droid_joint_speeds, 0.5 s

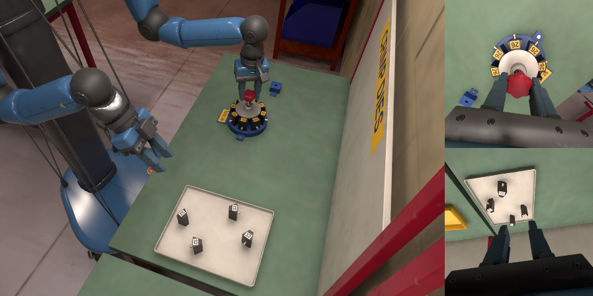R joints -12 -10 129 0 -87 0, 459 -138 214, 52 10 -85, -20 98 0, 34. L joints 5 12 94 0 -106 120, 505 254 128, 0 0 -100, -82 -58 0, 38. Torso joints 693. Camera 788 -462 800, -30 56 -78, 88 47 0

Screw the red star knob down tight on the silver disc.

[0.00, 0.00, 0.00, 0.00, 0.00, 0.00, 0.64, 0.00, 0.00, -0.04, 0.00, 0.03, 0.00, 0.99, 0.000]
